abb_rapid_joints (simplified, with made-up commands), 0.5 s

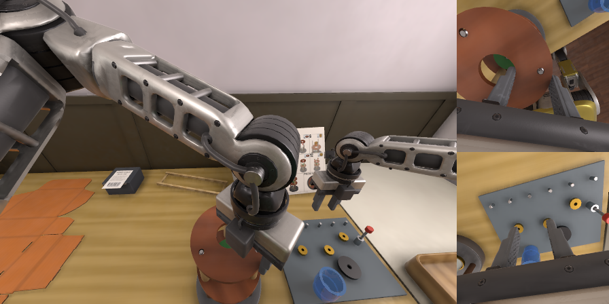R joints 101 40 -113 92 -82 74 -145, 481 -200 161, -1 0 -100, 26 -97 0, 40. L joints 121 15 -103 125 -67 70 73, 261 10 258, 0 0 -100, -50 -87 0, 50. Torso joints 456. Base. Camera 127 19 550, 82 18 -54, 21 -98 0
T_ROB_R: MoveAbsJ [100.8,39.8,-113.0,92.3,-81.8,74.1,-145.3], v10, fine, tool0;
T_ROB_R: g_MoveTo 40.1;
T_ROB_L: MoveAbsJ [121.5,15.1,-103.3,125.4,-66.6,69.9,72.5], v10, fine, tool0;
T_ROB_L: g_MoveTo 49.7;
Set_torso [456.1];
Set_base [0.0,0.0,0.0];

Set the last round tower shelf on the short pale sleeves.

T_ROB_L: MoveAbsJ [120.2,14.3,-105.1,126.0,-69.1,68.3,73.7], v30, fine, tool0;
T_ROB_L: g_MoveTo 41.7;
Set_base [-0.3,0.0,0.0];
